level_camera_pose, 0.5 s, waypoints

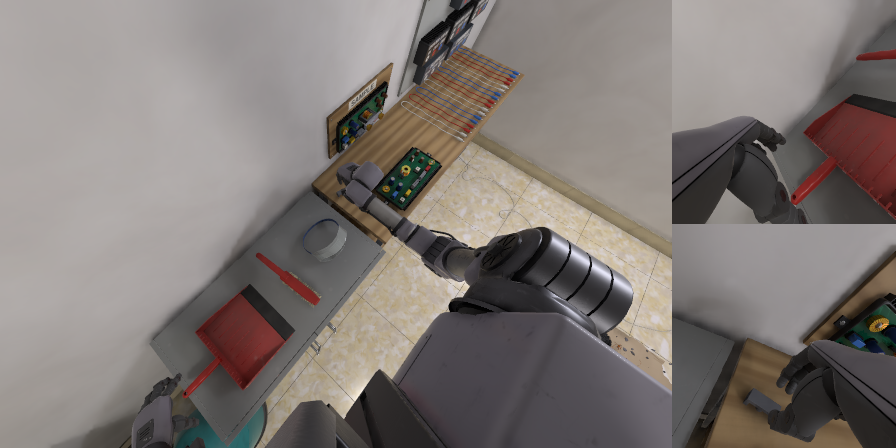R 37 788 474, 0 100 0, -48 0 88, 29, tips 15 25 124, 22 69 125, 5 69 125, -11 40 66, -27 38 60. L -385 691 -212, -9 100 -1, 63 5 -78, 96, tips 15 12 123, 26 -105 124, 5 -106 125, -16 -106 122, -40 -102 103. Base. Camera 1666, 0 93 36, 100 0 0
R509697368500600500452500588029t500500500i500500500m500500500r500500500l500500500 L404673197491600499563505422096t500500500i500500500m500500500r500500500l500500500 B500500500

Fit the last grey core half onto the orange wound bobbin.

R509699368500600500452500588029r500500501 L404673197491600498563505423096
